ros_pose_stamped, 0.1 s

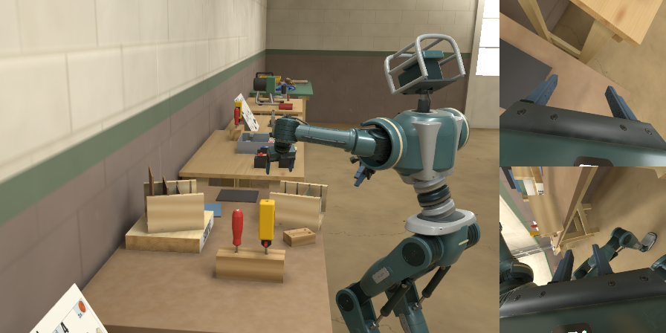R 358 -75 58, -21 86 -46, 25 -41 -88, 36. L 554 208 107, 41 -28 -87, -46 -89 7, 90. Base. Camera -1004 1666 680, 74 -62 -25, -64 -77 1
right_pose: {position: {x: 0.3577, y: -0.0748, z: 0.0577}, orientation: {x: -0.839, y: -0.162, z: 0.024, w: 0.518}}
right_gripper: {position: 0.0361}
left_pose: {position: {x: 0.5541, y: 0.2080, z: 0.1069}, orientation: {x: 0.941, y: -0.221, z: 0.238, w: 0.091}}
left_gripper: {position: 0.0898}
base: {forward: 0.0000, left: 0.0000, turn_left: 0.000}

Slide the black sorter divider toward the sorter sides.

right_pose: {position: {x: 0.3484, y: -0.0348, z: 0.0579}, orientation: {x: -0.813, y: -0.036, z: -0.007, w: 0.582}}
left_pose: {position: {x: 0.5818, y: 0.2578, z: 0.0997}, orientation: {x: 0.964, y: -0.091, z: 0.250, w: 0.019}}
base: {forward: -0.0001, left: 0.0001, turn_left: 0.000}
